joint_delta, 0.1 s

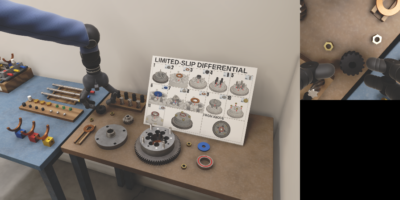R joints 111 -4 129 81 55 26 103, 857 -540 846, 0 0 -100, 3 100 0, 48, tips 0 -36 159, 15 35 161, -15 34 161. Torso joints 616. Base. Camera -131 -587 1524, 81 -15 -57, -22 -97 -6

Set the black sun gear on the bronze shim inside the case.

R490496494498506491505501t500500500i500500500m500500500 B500500500
